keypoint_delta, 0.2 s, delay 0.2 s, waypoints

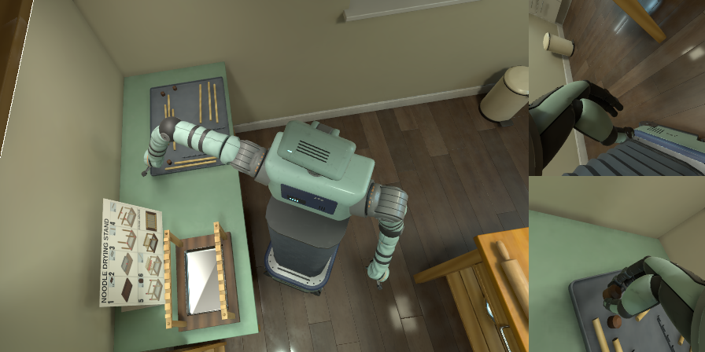R -626 1428 730, 2 100 -2, -64 2 77, 14, tips 12 27 103, 19 54 107, 3 54 105. L 420 1744 284, -39 92 10, -80 -28 -53, 30, tips 13 -18 104, 17 -61 105, 3 -60 105. Base. Camera 2300, -6 91 41, 100 6 0

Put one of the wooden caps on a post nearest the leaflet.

R508444421516496506528499481t503511496i499489497m500500499 L501501499502501502495498497t500500500 B500500500
